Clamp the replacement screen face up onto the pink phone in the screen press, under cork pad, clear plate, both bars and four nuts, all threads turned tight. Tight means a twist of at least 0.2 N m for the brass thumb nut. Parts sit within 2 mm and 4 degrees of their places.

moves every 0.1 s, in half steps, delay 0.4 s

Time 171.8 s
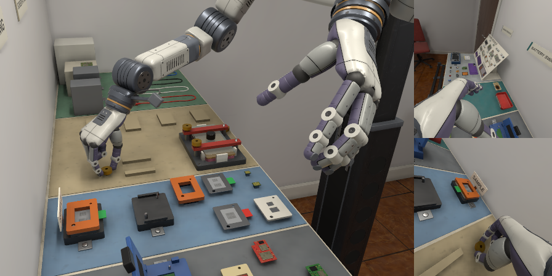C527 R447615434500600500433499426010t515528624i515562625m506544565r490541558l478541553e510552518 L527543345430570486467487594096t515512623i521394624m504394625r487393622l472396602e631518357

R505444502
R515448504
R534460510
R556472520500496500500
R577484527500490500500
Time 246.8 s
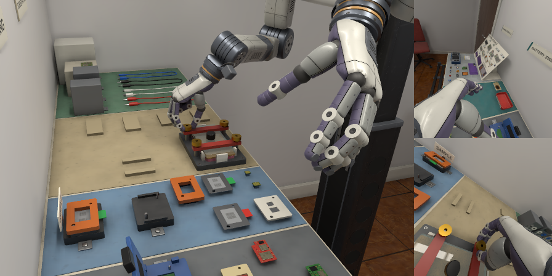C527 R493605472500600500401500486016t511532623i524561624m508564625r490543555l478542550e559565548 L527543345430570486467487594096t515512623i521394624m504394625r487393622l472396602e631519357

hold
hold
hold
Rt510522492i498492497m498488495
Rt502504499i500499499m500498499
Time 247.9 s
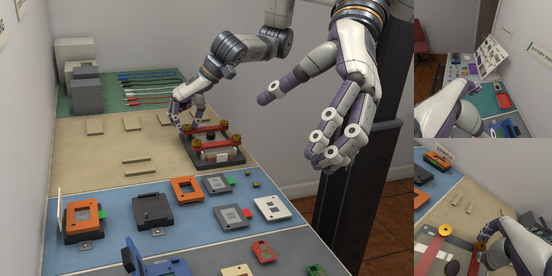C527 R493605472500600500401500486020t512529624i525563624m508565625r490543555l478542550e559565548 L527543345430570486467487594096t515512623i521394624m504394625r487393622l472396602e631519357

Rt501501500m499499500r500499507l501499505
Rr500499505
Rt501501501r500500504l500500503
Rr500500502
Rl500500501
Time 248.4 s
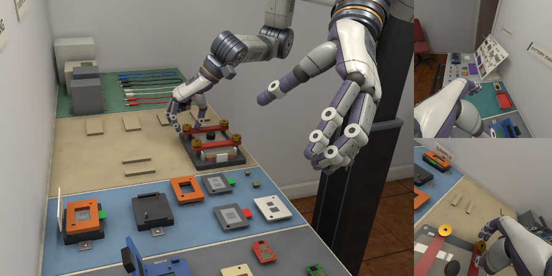C527 R493605472500600500401500486036t514521624i524571625m507572625r490541561l478539555e559565548 L527543345430570486467487594096t515512623i521394624m504394625r487393622l472396602e631519357

hold
R500492500
R500484500
R504476498502488499500
R509472496502472499500
R519478493500450500500
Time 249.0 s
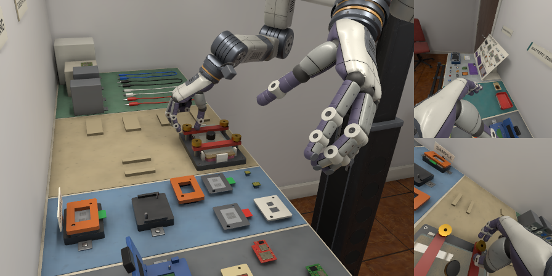C527 R493605472500600500401500486034t515522625i524571625m506571625r490540566l478539559e559565548 L527543345430570486467487594096t515512623i521394624m504394625r487393622l472396602e631519357

R526488490500434500500
R532498489500422500500e435470578
R533500486499418498500
R533500486499418498500
R532500484499418498500
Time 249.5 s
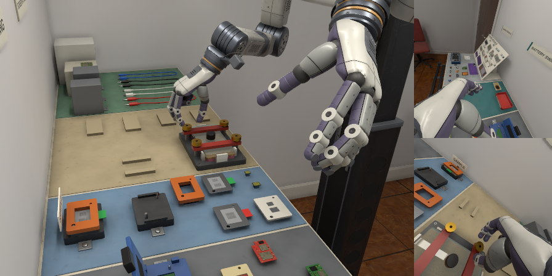C527 R495599471500600500407500464034t515522625i524571625m506571625r490540566l478539559e556565552 L527543345430570486467487594096t515512623i521394624m504394625r487393622l472396602e631519357

R533500486500416500500
R531500487499416498500
R533500486499416498500
R531502487499418498500
R533502486499418498500
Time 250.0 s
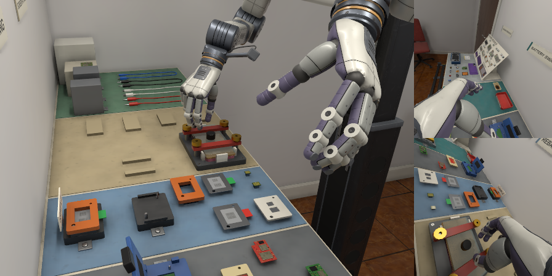C527 R503599468500600501450501414034t515522625i524571625m506571625r490540566l478539559e538557568 L527543345430570486467487594096t515512623i521394624m504394625r487393622l472396602e631518357

R532500484499416498500
R532500484499418498500
R532500484499416498500
R533500486499416498500
R533498486500418500500
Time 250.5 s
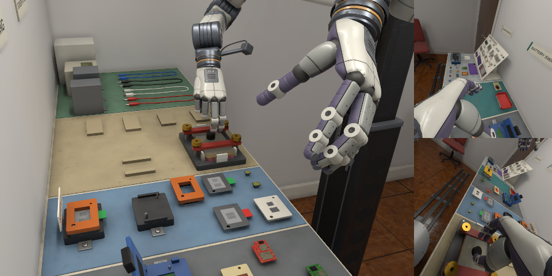C527 R511599465499600501517501401034t515522625i524571625m506571625r490540566l478539559e517547569 L527543345430570486467487594096t515512623i521394624m504394625r487393622l472396602e631518357

R532500484500420500500
R531502485500424500500
R525512488500436500500
R519522493500456500500
R509526496500476500500
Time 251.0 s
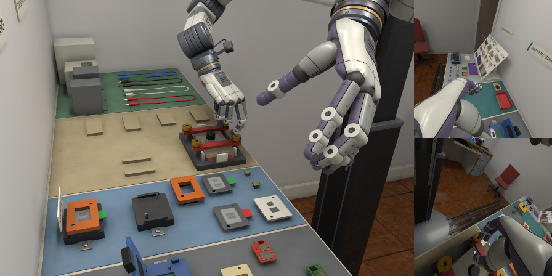C527 R519599461499600500576501435034t515522625i524571625m506571625r490540566l478539559e504543557 L527543345430570486467487594096t515512623i521394624m504394625r487393622l472396602e631518357

R504522498
R500514500
hold
hold
R500500500
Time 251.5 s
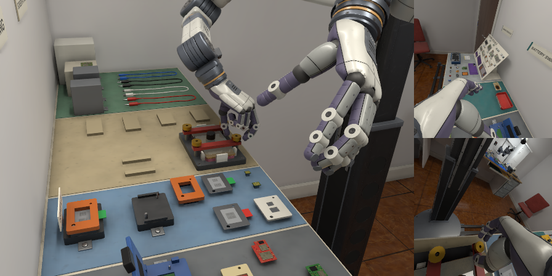C527 R524603459499600499596501470034t515522625i524571625m506571625r490540566l478539559e499544543 L527543345430570486467487594096t515512623i521394624m504394625r487393622l472396602e631518357

hold
Rt500511500i500490500m500491500
Rt500513500i500488500m500488500
Rt500512500i500489500m500488500
Rt501507498i499498499m500499499
Rt502521491i498493496m500493495r500500497l501501498
Rt503529487i498489495m499489493
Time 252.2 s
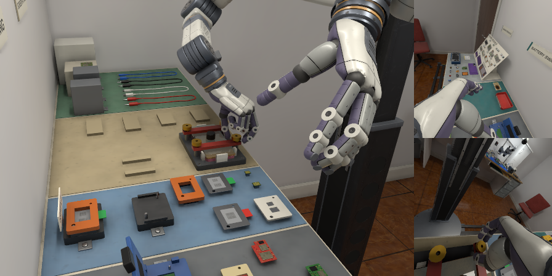C527 R524605459499600499596501470024t515527625i524566626m506567625r490540566l478539559e500544543 L527543345430570486467487594096t515512623i521394624m504394625r487393622l472396602e631518357

R500500500500510500500t502526489r500500497l501501497
R502498499500534500500t502524491m499488495r500500497
R504498498500558500500i498488496r500500497l500500498
R504498498500570500500r500500497l500500498
R502498499500572500500t503528489i497487496m500487495r500500497l500500498
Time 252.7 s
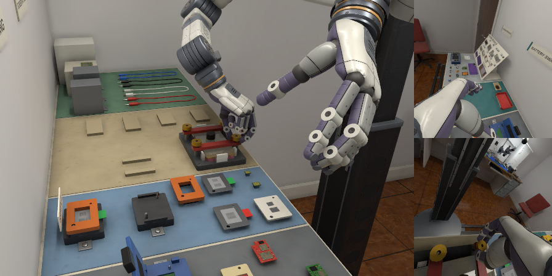C527 R524605459499600500595501470016t516532624i524562625m506564625r490540563l479540557e500544543 L527543345430570486467487594096t515512623i521394624m504394625r487393622l472396602e631518357

R501498497500572500500t503531487i497485495m500485494l500501498
R501498497498572501500t503531486r500501497l500501498
R501498497498572501500t503526490i497488496m500487495l500501498
R499498498498562501500t503529488i497487495m500486494l500501498
R499498498500538500500t504532486i496485494m500484493r499501499
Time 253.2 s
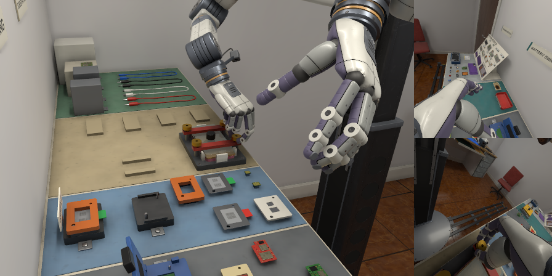C527 R524605460499600501570501428016t515532624i524561625m505564625r490540559l479540554e506546553 L527543345430570486467487594096t515512623i521394624m504394625r487393622l472396602e632518357

Ri497485494
Rt505525491i497489496m500487495r500501499
Rt506528489i498487495m500486494r500501499
Rt506531487i497486495m500485493
Rt506532486i497485494
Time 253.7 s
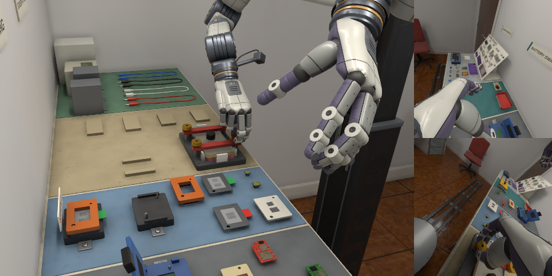C527 R525605459500600500530500405015t513532624i524561625m505564625r490542557l478542551e517550563 L527543345430570486467487594096t515512623i521394624m504394625r487393622l472396602e632518357

Rt506531486i497486494r500501500
R497500499500518500500
R496500497500540500500
R497498499500556500500
R497498499501560502500t505533485i497484494m499484493
R497500499501560502500
R497498499501560502500m500484492
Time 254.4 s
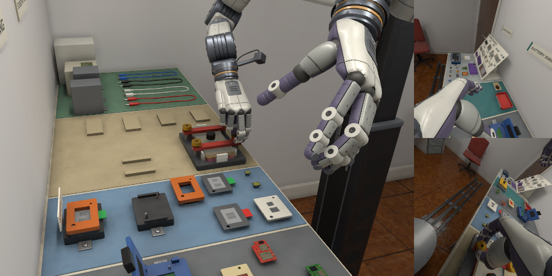C527 R524605459500600501527501404016t514532624i524561625m506563625r490543556l478542551e518551563 L527543345430570486467487594096t515512623i521394624m504394625r487393622l472396602e632518357

R496498500500560500500t507533485
R496498500500560500500
R496500500501542502500
R496500500501522502500
Rt511532486
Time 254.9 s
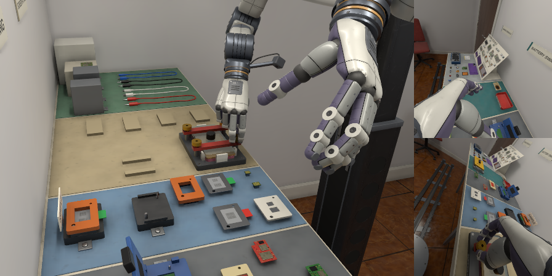C527 R525605459500600501481501402015t513532624i524561625m505563625r490543556l478542551e536557565 L527543345430570486467487594096t515512623i521394624m504394625r487393622l472396602e632518357

hold
hold
Rt512532486i497486494
hold
R495500503501506502500
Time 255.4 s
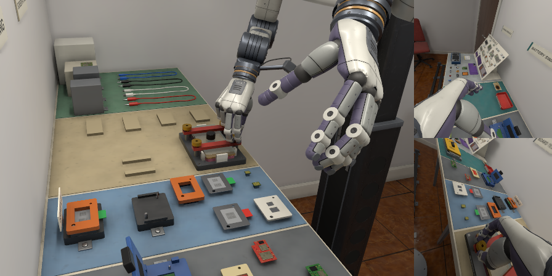C527 R525605459500600500453500412015t510532624i524560625m507564625r490543556l478542551e549561562 L527543345430570486467487594096t515512623i521394624m504394625r487393622l472396602e632518357

R495500503501522502500
R495498503500532500500t512533485i497485494
hold
hold
hold
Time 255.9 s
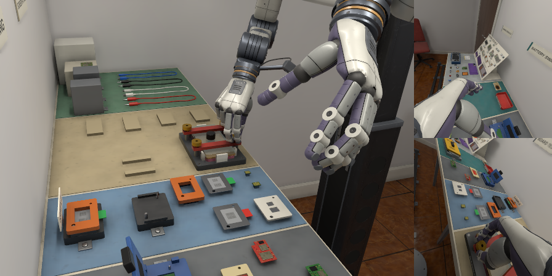C527 R525605459500600500453500412016t512532624i524561625m507564625r490543556l478542551e550561562 L527543345430570486467487594096t515512623i521394624m504394625r487393622l472396602e632518357

R498500501500500500500
Rt513533485i497484494m498483492
hold
hold
R500500500500500500500
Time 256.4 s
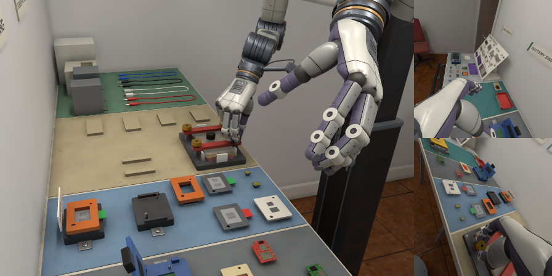C527 R525605459500600500441500419016t512532624i524561625m507564625r490543556l478542551e556562560 L527543345430570486467487594096t515512623i521394624m504394625r487393622l472396602e632518357

hold
hold
Rt493523489i498486495m500484493
Rt492511495m500486494
Rt492511494
Rt495511493m500486494
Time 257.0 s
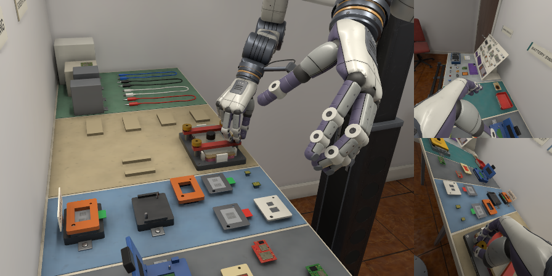C527 R525605458500600499442500419004t527542621i523559624m505563625r490543556l478542551e556562560 L527543345430570486467487594096t515512623i521394624m504394625r487393622l472396602e632518357

Rt494506495i498491497m500489495r500500501l500500501
Rt493489502i499502500m500499498r500498504l500500503
Rt491472506i500513502m500509500r500498507l501498506
Rt490467507i501516502m500512501r500498508l501498507
Rt489465508m500512502
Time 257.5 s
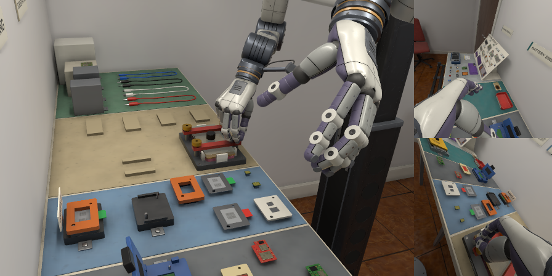C527 R524605458500600499441499419000t528553617i523557624m507559624r490543556l478542551e556562559 L527543345430570486467487594096t515512623i521394624m504394625r487393622l472396602e632518357

Rt487472504i501505500m500506501r500499503l500499503
Rt493493501m500501500
Rt498504500i500499500r500500501
Rt501508500i500499500
hold
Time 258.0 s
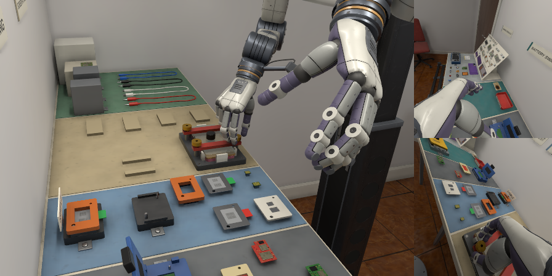C527 R525604459500600500441500419038t519519624i523573626m507572625r490541565l479540559e556562560 L527543345430570486467487594096t515512623i521394624m504394625r487393622l472396602e631518357

hold
Rt500502501i500499499
hold
Rt500493500i500508499m500508500
R498492501500502500500t500486500i500514500m500514500
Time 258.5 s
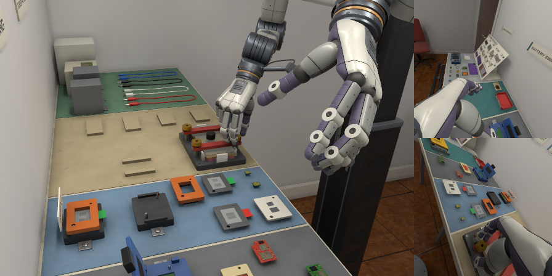C527 R525605459500600500442500419036t515521624i523572626m507572625r490540566l479539560e556562560 L527543345430570486467487594096t515512623i521394624m504394625r487393622l472396602e631518357

R495484503501504502500
R495470503
R491460504499502503500
R481450516496504506500
R467446529490508511500
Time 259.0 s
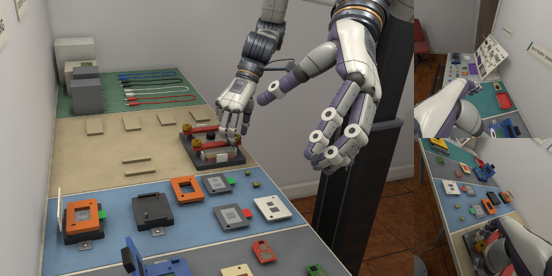C527 R524604459500600500441500419054t515513625i523582625m507582625r490540566l479539560e556562560 L527543345430570486467487594096t515512623i521394624m504394625r487393622l472396602e631518357

R451448546485512519500
R435452558480516523500
R426456567477518527500
R419454570475520530500
R419456572475520532500
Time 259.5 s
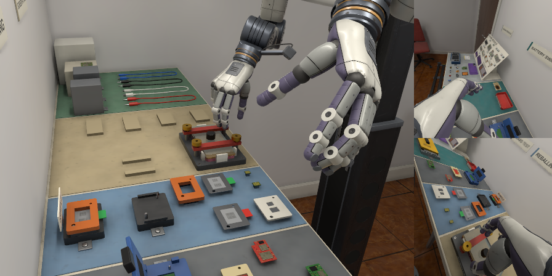C527 R519593463495600496438493422062t515508625i523585625m507585625r490540566l479539560e556561562 L527543345430570486467487594096t515512623i521394624m504394625r487393622l472396602e632518357

R419456572475520530500e533456559
R419458570475522530500e541462544
R418458569475522530500
R418458569475522532500
R420458570475520532500
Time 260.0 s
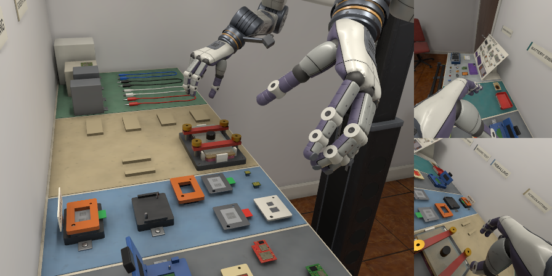C527 R500582478470593479431464437062t515508625i523585625m507585625r490540566l479539560e559552580 L527543345430570486467487594096t515512623i521394624m504394625r487393622l472396602e632518357

R430462563478518528500
R440470551482516522500
R456480537485512516500
R471486523490508511500
R486494511
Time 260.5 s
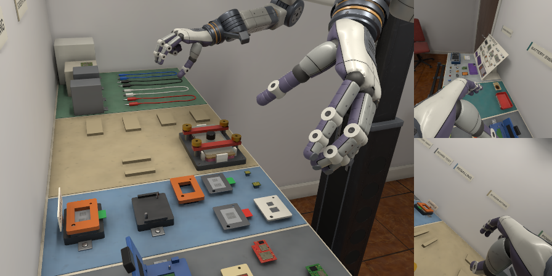C527 R479570495444576468435436459062t515508625i523585625m507585625r490540566l479539560e572546585 L527543345430570486467487594096t515512623i521394624m504394625r487393622l472396602e632518357

hold
hold
hold
hold
hold
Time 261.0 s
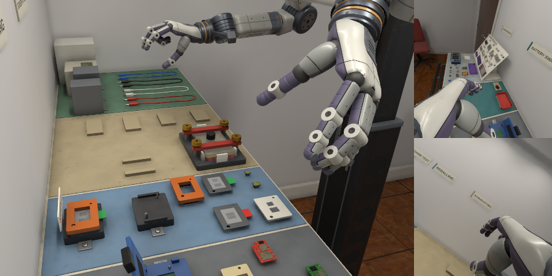C527 R471566501434567466440426470062t515508625i523585625m507585625r490540566l479539560e581550577 L527543345430570486467487594096t515512623i521394624m504394625r487393622l472396602e632518357

hold
hold
hold
hold
hold
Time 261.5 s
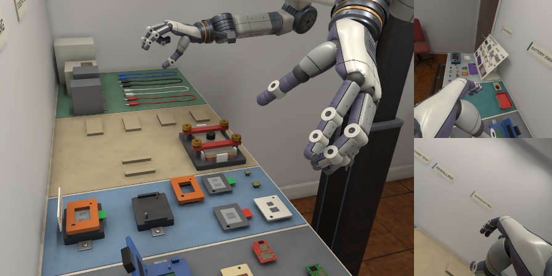C527 R470566501434567466440426470062t515508625i523585625m507585625r490540566l479539560e581550576 L527543345430570486467487594096t515512623i521394624m504394625r487393622l472396602e631518357

hold
hold
hold
hold
hold
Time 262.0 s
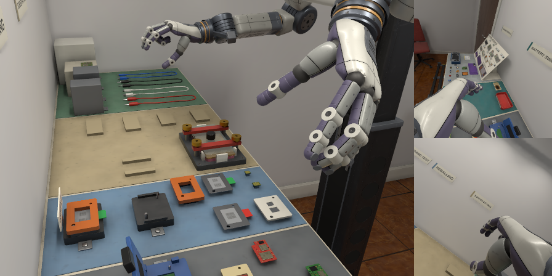C527 R470566501434567466440426470062t515508625i523585625m507585625r490540566l479539560e581550576 L527543345430570486467487594096t515512623i521394624m504394625r487393622l472396602e631518357

done
